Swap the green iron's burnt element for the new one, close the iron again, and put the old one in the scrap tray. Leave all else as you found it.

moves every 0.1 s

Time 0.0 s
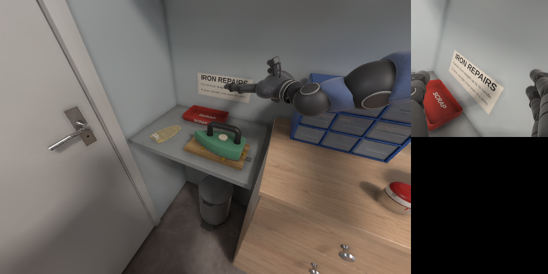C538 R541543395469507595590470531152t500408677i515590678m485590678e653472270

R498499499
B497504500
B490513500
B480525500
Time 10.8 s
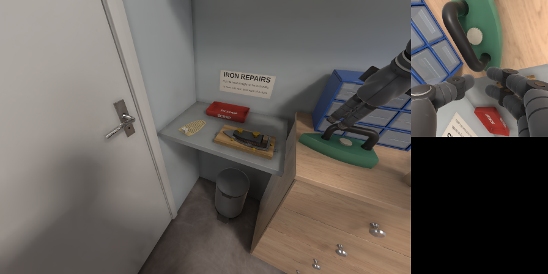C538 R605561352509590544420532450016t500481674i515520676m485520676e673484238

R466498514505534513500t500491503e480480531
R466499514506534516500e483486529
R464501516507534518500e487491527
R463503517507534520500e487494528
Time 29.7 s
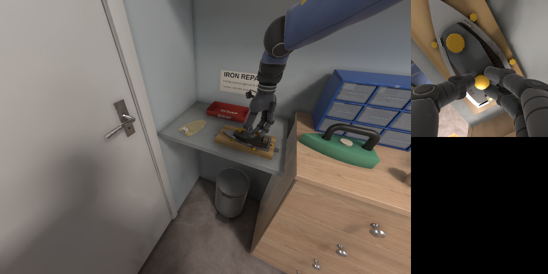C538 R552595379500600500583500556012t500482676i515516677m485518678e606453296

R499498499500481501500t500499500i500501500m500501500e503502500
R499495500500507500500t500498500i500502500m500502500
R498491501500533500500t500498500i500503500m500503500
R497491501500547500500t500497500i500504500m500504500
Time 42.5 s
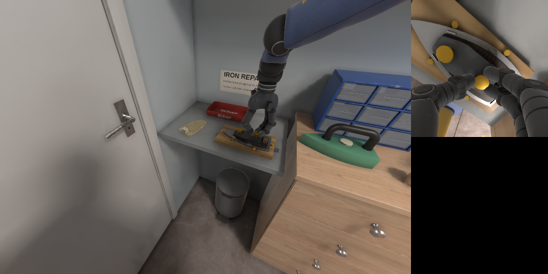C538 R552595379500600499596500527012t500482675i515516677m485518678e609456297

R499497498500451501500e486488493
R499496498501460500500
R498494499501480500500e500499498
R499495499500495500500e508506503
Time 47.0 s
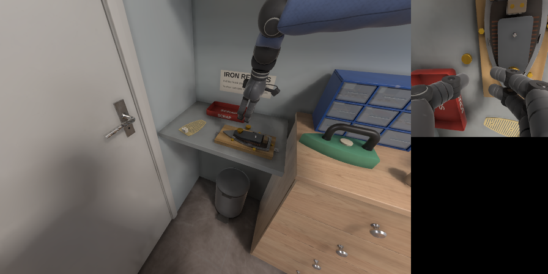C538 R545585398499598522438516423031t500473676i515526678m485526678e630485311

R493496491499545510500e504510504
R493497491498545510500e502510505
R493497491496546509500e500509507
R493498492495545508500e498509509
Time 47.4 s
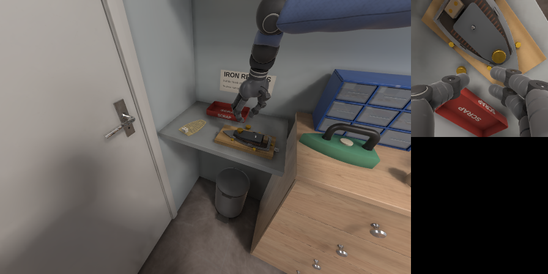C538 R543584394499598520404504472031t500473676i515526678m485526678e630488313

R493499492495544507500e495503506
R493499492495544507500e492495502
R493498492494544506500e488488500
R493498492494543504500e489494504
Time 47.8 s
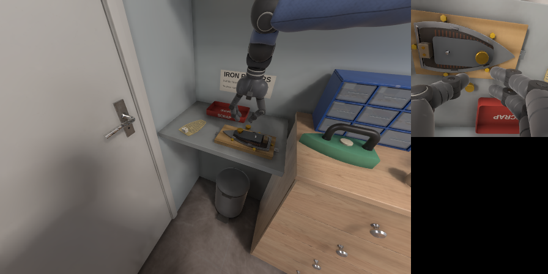C538 R540584390499599512411493546031t500473676i515526678m485526678e626486314

R493501492494544503500e489497505
R493503493494544503500e488494504
R494503493494542502500e488493503
R494505493495536501500e486486499
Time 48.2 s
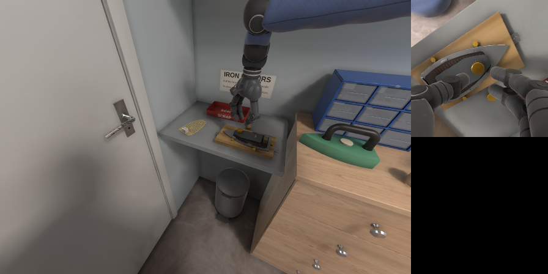C538 R538585387500600503458497591031t500473676i515526678m485526678e621483316

R495507494497527500500e486483496
R497503497498514500500e492489497
hold
R500499499500500500500
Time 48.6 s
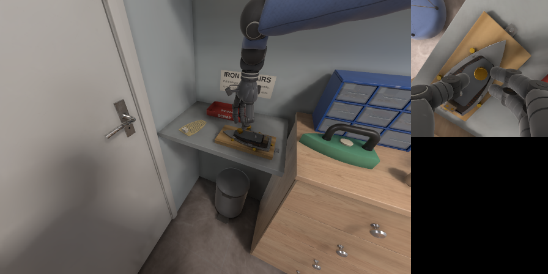C538 R537587386500600499482501598031t500473676i515526678m485526678e617478314

hold
R498501499
R499510499
R500518499t500506500i500494500m500493500
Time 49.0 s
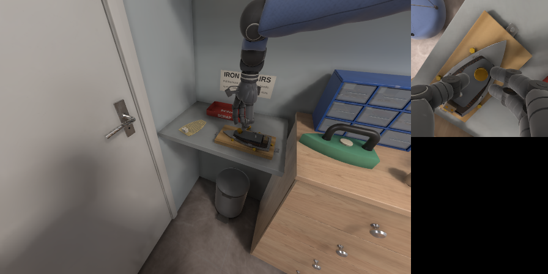C538 R537589386500600500482500598031t500473676i515526678m485526678e618479315

R500519499t500504500i500499500m500498500
R499515499t500512496i500491497m500490497
R498507499t500504500i500495500m500495500
Rt500503501i500496501
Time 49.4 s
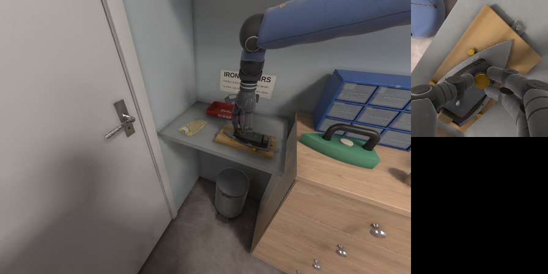C538 R537596385500600500481500598016t500481675i515520677m485519677e619483317

Rt500501500i500499500m500499500
Rt500516493i500489495m500488495
R499499500500492500500t500528485i500479490m500478490
R500499500500473500500t500524488i500483492m500482492e497493496
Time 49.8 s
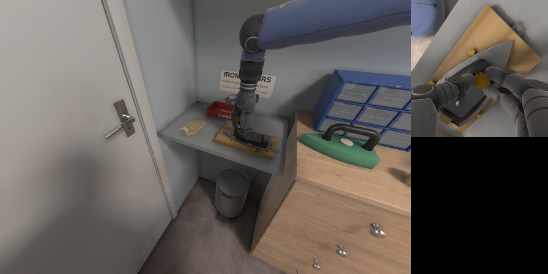C538 R537596385500600500477500597013t500482675i515518676m485517677e619483317

R500498500500458500500
R500498501500452500500t500526486i500481492m500481491e493488495
R500498501500450500500t500530483i500477490m500477489
R500498501500451500500e492487495
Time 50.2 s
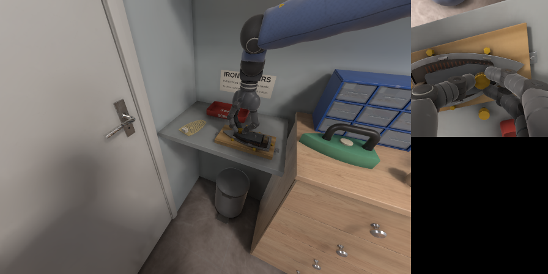C538 R538596386500600500421500561012t500483674i515517676m485516676e616478315

R499498501500451500500t500532482i500476489m500476489
R499498501500451500500e490487495
R499497501500451500500
R498498501500451500500e488487495
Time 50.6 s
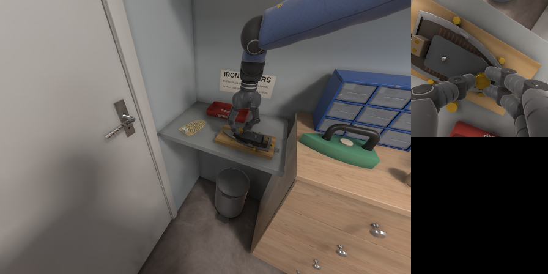C538 R538596386500600500400500492011t500483674i515517676m485517676e612472312

R498498501500451500500
R498497500500451500500e486487495
R498497500500451500500
R497498500501450500500e485486494
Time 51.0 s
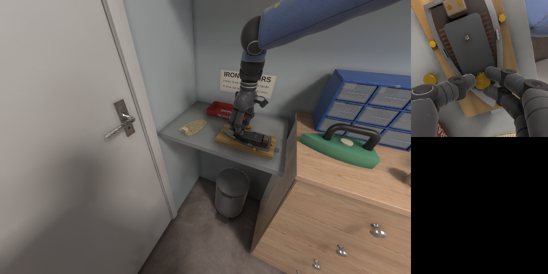C538 R538596387500600500426500433011t500483674i515517676m485517676e606465309

R497497500501449500500
R497497499500449500500
R498498499500449500500e482487494
R497498499500449500500
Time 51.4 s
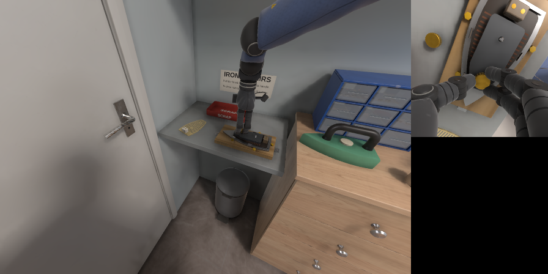C538 R537596387500600500503500400011t500483674i515517676m485517676e599459306

R498497498500449500500
R498497498500448500500e482487494
R498498498501449500500
R498497498501449500500e480487493
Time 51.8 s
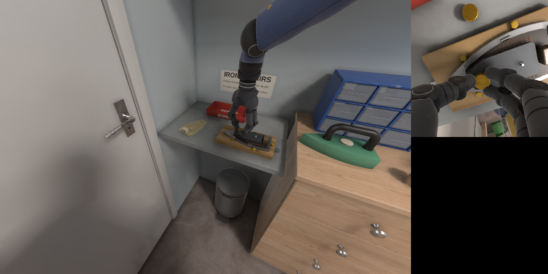C538 R536596387500600500572500430011t500483674i515517676m485516676e591453303

R499497498500449500500
R499498498500449500500e478489493
R500497498500448500500
R500497498500448500500
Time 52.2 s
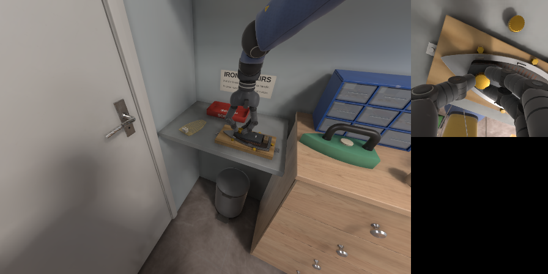C538 R536596386500600500600500491011t500483674i515517676m485516676e581447299

R500497498500450501500e479491494
R500497499500452501500
R501497499500458500500t500521490i500484494m500484494e492498499
R500497499500473500500t500505498i500496499m500496499e504502502
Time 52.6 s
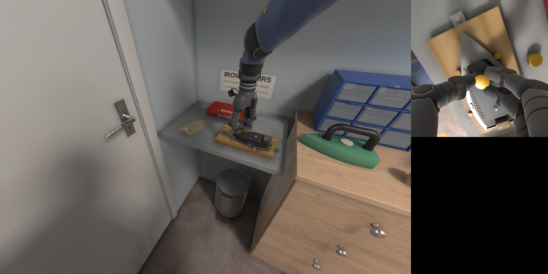C538 R537596386500600500575500566011t500483674i515517676m485517676e573444297

R500496500500494500500t500499500i500501500m500501500e518507506
R499493500500522500500t500498500i500502500m500502500e544519513
R498490501500543500500t500499499i500502499m500502499e550524515
R499493501500551500500m500501499
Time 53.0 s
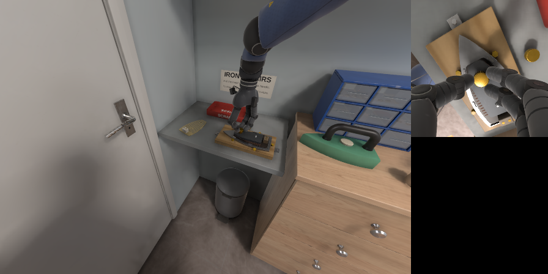C538 R537593386499600500589501546016t500480675i515520676m485519677e588450300

R497497500500552499500
R497498500500552499500t500498501i500502501m500503501
R498499501500552499500t500496502i500503502
R500500501500552500500t500496502m500503502e516516511
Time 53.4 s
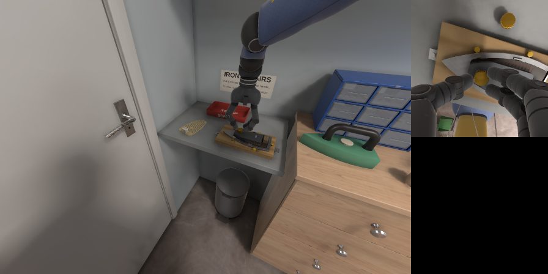C538 R536593387500600500595500469020t500478675i515521677m485521677e598456304

R500500501500552500500t500497501i500502501m500503501
R499499500500551500500t500498501
R499499500500550499500i500501500e514516510
R500499500500549499500
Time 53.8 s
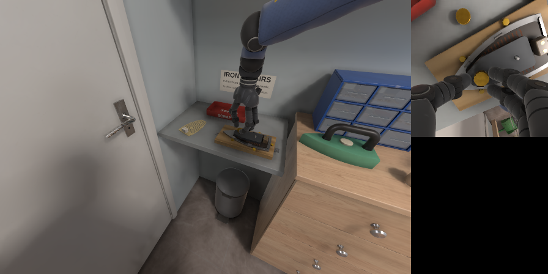C538 R536593387500600500547500412026t500475677i515523678m485524678e604463308

R500498500500549500500t500499500e512515508
R500499500500550500500
R500499499500550499500
R501499499500549499500e511516509
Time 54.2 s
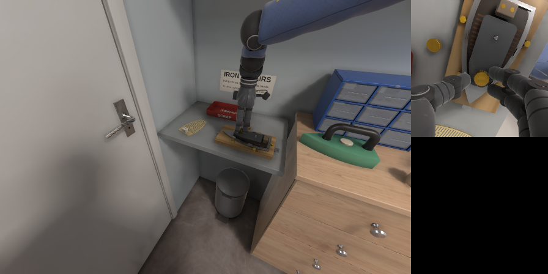C538 R537593387500600500474500404027t500474677i515524678m485524678e610469311

R500499499500549500500
R500499498500549500500e510515507
R500499498500550500500
R499499498500550500500e508514507
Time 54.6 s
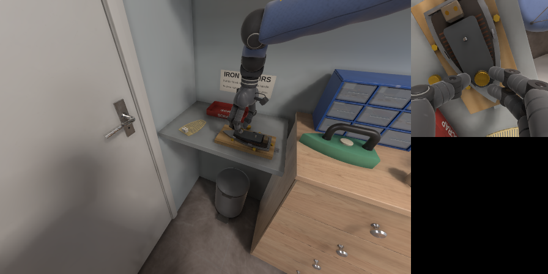C538 R538593387500600500421500439027t500474677i515524678m485524678e615475313

R499499498500549500500
R499499498500549499500
R499499498500549499500e506514507
R498499498500548500500
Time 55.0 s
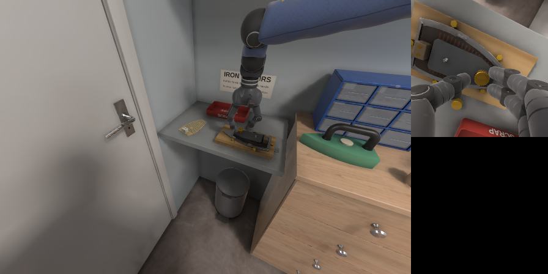C538 R538593386500600500402500519027t500474677i515524678m485524678e618481316

R498500498500548500500e507513506
R498501498500547500500
R498503498500547500500t500504500i500497500m500496500
R498504498500547500500t500505500i500496500m500495500e505516507
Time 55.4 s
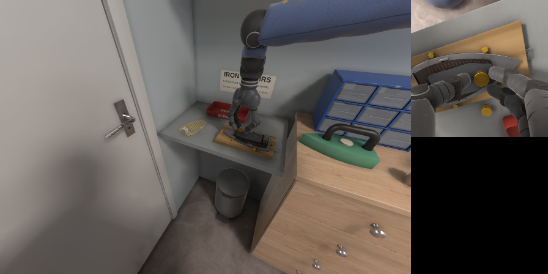C538 R538594386500600500431500573027t500474677i515524678m485524678e621487319

R498504499500547500500t500505500i500496500e503513506
R497502499500533500500t500505500i500496500m500495500
R498500499500514500500t500505500i500501500m500495500
Rt500502499i500499500m500499500
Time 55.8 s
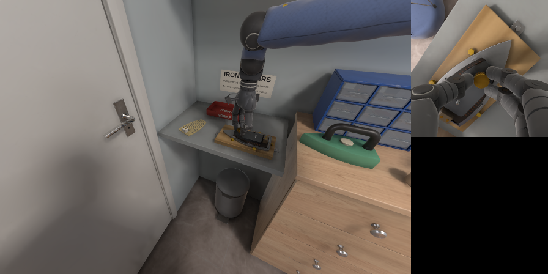C538 R537595385500600500482500598016t500480677i515520678m485518678e622490320

R499500499t500516493i500488496m500489495
Rt500525487i500479492m500481491
Rt500524488
R499499500500494500500t500523489m500483493
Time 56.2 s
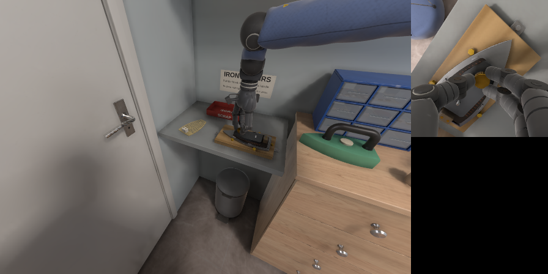C538 R537595385500600500482500598012t500482676i515518677m485516677e623490320

R499499500500475500500t500520491i500483494m500485495
R500499500500458499500i500484494m500486495e495490497
R500499500500452499500t500521490i500483493m500485494
R499499500500451500500i500482493m500484494e494489496
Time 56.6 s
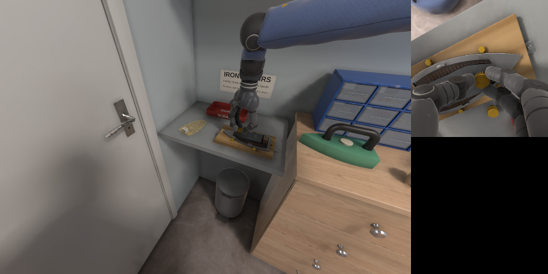C538 R538596386500600500435500576012t500482676i515518677m485516677e621487319

R500499501500450500500i500483493m500485494
R499499501500450500500
R499499500500451500500t500520491m500486494e493489497
R499499500500451500500
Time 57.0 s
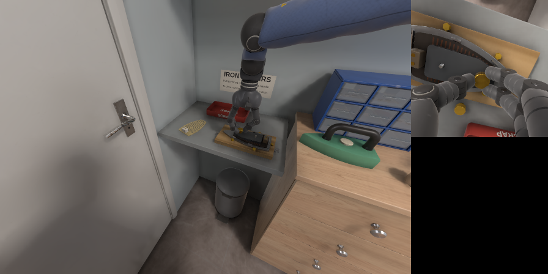C538 R538595386500600500402500521012t500482676i515518677m485516677e619482317

R499499500500451500500i500484494e491487496
R499499500500451500500
R498499500500451499500
R498499500500451500500e489488496
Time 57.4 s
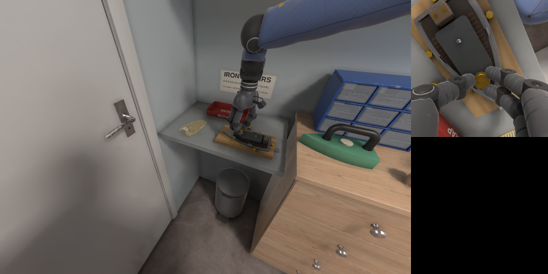C538 R538596387500600500419500442012t500482676i515518677m485516677e615476315

R498499500500451500500
R498499500501451500500
R498499499500451500500t500519492m500487495e488487495
R498499499500451500500
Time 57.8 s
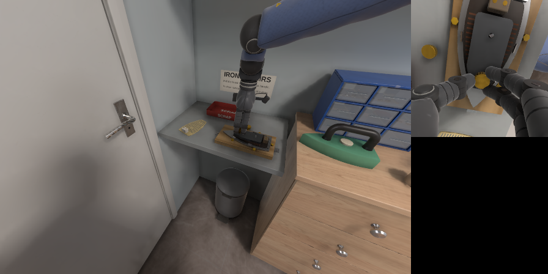C538 R537595387500600500480500402012t500482676i515518677m485516677e610470312

R498499499500451500500
R499499499500450500500e487486494
R498499499501449500500
R498499499501449500500e486486493
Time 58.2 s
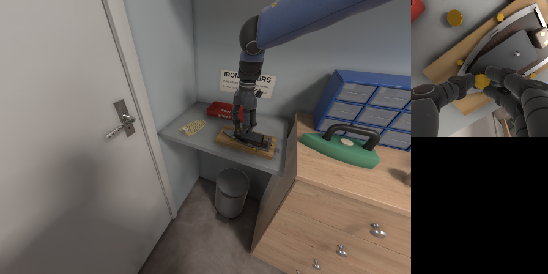C538 R536595387500600500552500415012t500482676i515518677m485516677e604464309

R499499498500449500500
R499499498500449500500e484486493
R499499498500448500500
R500499498500448500500
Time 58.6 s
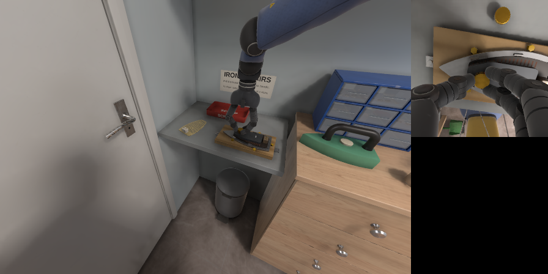C538 R536595386500600500594500466012t500482676i515518677m485516677e597457305

R500499499500449500500e483488493
R500499499500449500500
R500499499500448500500
R500499499500452500500t500514495i500489496m500491497
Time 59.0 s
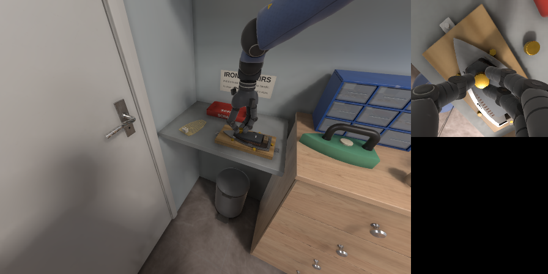C538 R536595386500600500586500551012t500482676i515518677m485516677e589451302

R500499499500469500500t500504499i500497499m500497499
R499497500500491500500t500499500i500501500m500501500e502502502
R499494500500519500500t500498500i500502500m500502500
R498491501500542500500t500497500i500503500m500503500
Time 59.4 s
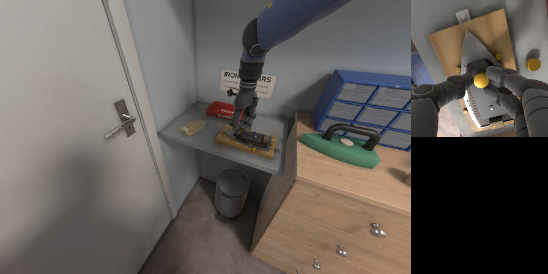C538 R537594386500600500578500563017t500479677i515519678m485518678e589451301

R498492501500551500500t500497499i500504500m500504500
R498496501500552500500i500502500e518514509
R498499501500552499500t500497500i500502500m500504500e515514510
R498499500500552499500
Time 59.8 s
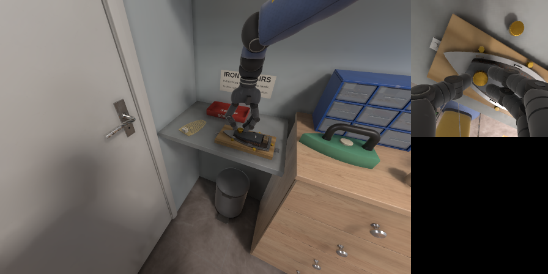C538 R536593387500600500600500491023t500476676i515522678m485521678e597456304

R499499500500551499500
R500500501500550500500i500501500e515516510
R499499501500549500500t500499500
R499499500500549499500m500501500
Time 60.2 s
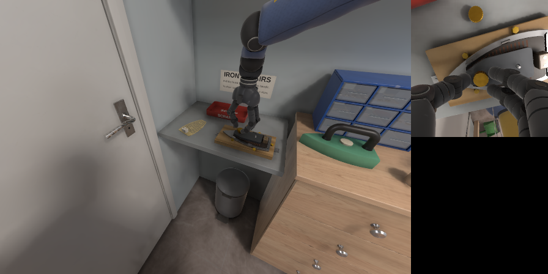C538 R536593387499600500565500424026t500475676i515524678m485523678e604463308

R500499500500549499500
R500499500500549500500e513515508
R500499500500550500500
R500499499500550499500
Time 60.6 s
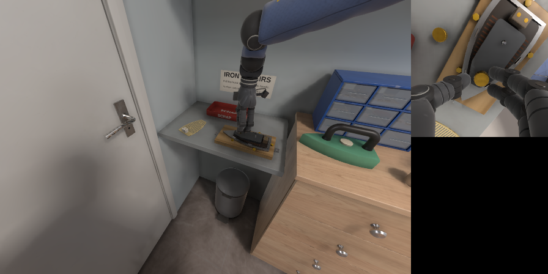C538 R537593387499600500496500400027t500475676i515524678m485524678e610469311

R500499499500549499500e510515507
R500499499500549499500
R500499498500549499500
R500499498500550500500e510515507
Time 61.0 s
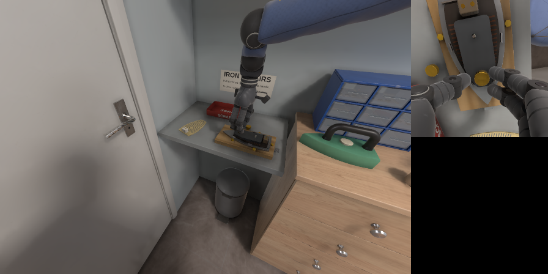C538 R538593387500600500436500423027t500475676i515524678m485524678e615475314

R499499498500550500500
R499499498500549500500
R499499498500548499500e507513506
R499499498500547499500
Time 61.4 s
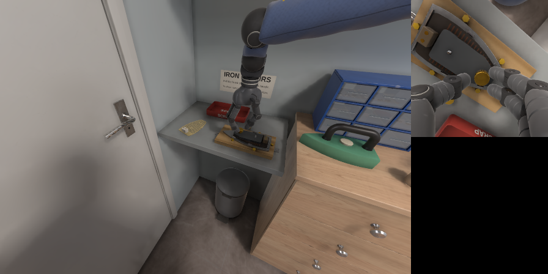C538 R538593386500600500400500496027t500475676i515524678m485524678e618481316

R498499498500547500500e506512505
R498499498500547500500
R499501498500547500500
R498503498500547500500t500501500i500499500m500499500e506515507
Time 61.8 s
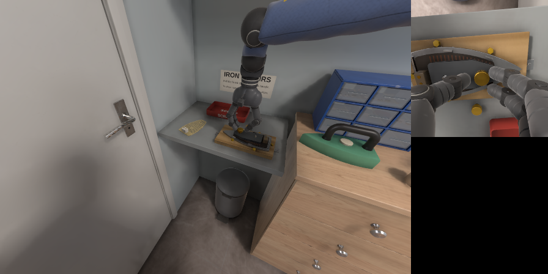C538 R538593386500600500422500562027t500475676i515524678m485524678e621486318

R498504498500547500500t500509500i500496500m500491500
R497504498500548499500t500506500
R498503499500539499500i500496500m500496500e502512506
R498501499500520500500i500501500
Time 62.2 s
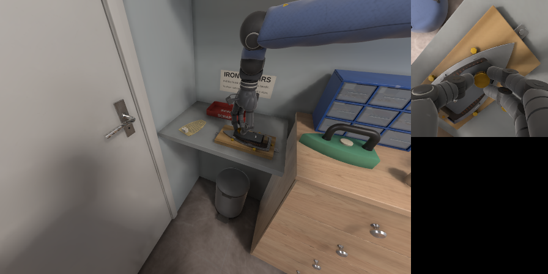C538 R537595385500600500477500597016t500480676i515521678m485518678e623492321

Rt500507497i500496498m500496498
Rt500515494i500490497m500489496
hold
R498499500500491500500i500490497e495489496
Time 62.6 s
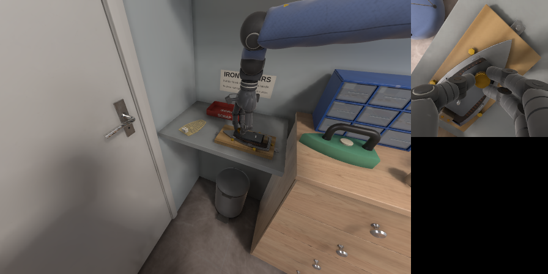C538 R537595385500600500482500598013t500482676i515520677m485517677e623492321

R499499500500473500500e490478492
R499500500500460500500t500514494i500489496m500490496e491480492
R500500500500454500500t500516494i500488496m500488496
R500499500500451500500t500519492i500486495m500486495e495490496
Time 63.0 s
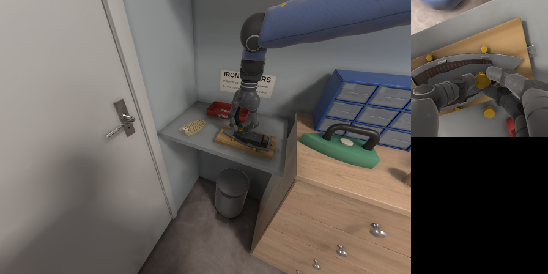C538 R538595386500600500435500576012t500483676i515519677m485516677e619483317

R499499501500451500500
R499499501500451500500e493489496
R499499500500452500500
R499500500500455500500
